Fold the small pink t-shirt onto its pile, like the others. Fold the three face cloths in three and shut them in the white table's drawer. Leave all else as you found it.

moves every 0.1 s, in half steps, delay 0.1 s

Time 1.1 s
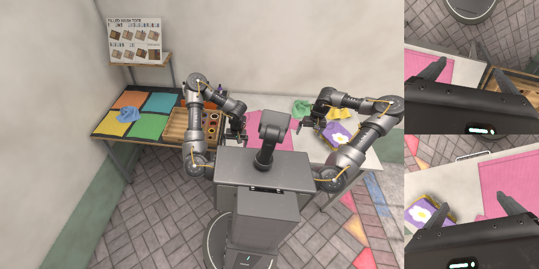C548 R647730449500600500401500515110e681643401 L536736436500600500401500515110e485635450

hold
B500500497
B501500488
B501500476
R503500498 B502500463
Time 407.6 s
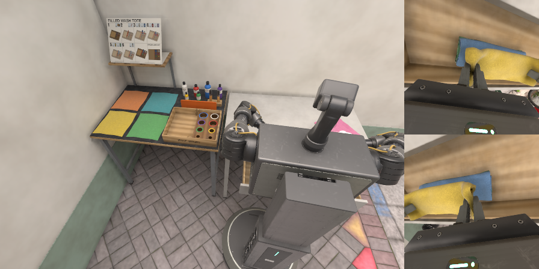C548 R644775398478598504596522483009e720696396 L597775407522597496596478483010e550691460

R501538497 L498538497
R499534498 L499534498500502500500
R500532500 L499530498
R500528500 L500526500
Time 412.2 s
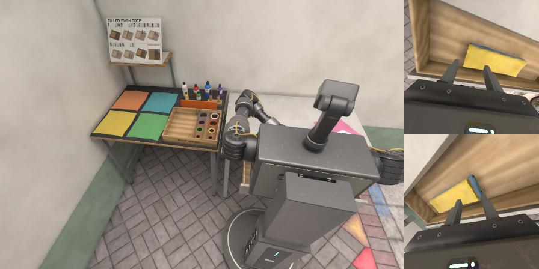C548 R661767394467592521578539450044e741683355 L588760415514599499599486490055e550670466

R498496480505544513495 L485472533500492500500
R493502472506546515500 L480476537500490500500
R491502466506546515500 L477478539500490500500
R493502469504534511500 L481484530500492500500
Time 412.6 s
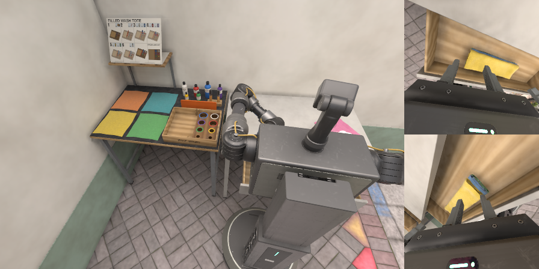C548 R661766389467588535554548431039e742683340 L585754422514599499599486497055e540663469

R496502481502520508500 L489492516
R498502489503514505500 L493496511500498500500
R495502491503512505500e494512471 L494496513500498500500
R492502491501510506500e489518458 L493494511500496500500
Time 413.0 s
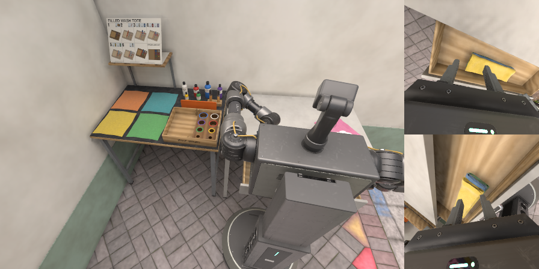C548 R660766385468585542540552424039e741685334 L582752426514599500599486500055e536662470

R496502489501510506500e486516445 L493494509
R496502489503510505500e482518439 L493496509500498500500
R492502491503510505500e477524434 L493496511500498500500
R496502489502510503500e474522429 L493496511
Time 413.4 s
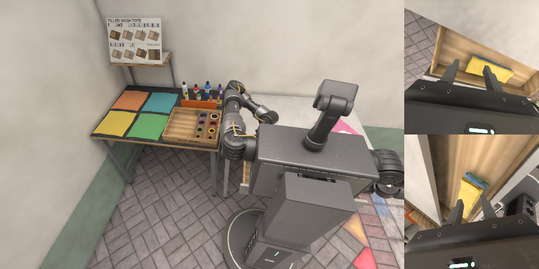C548 R659767383468583545532555423039e737689322 L581751428514599500599486502055e533660470

R499502479501516506496e468516419 L489492516500496500503
R495502464504528514500e458510411 L479488531500492500500
R488504453507538519495 L468482545500488500500
R485506448507540519500 L463482550500488500500
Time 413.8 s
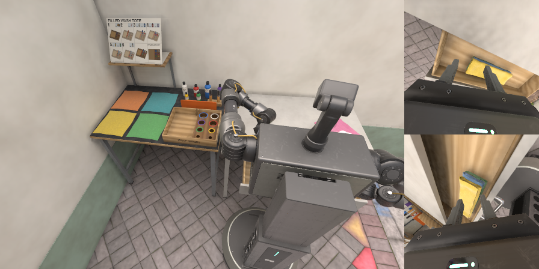C548 R658767378469580552516558420034e730691305 L578750433514599500599486506058e524658470

R484508449506534518500 L464482552500488500500
R485508455506526515500 L465484551500488500500
R483510464504518511497 L468486547502488499500
R475514470503512505500 L470488544502490499500
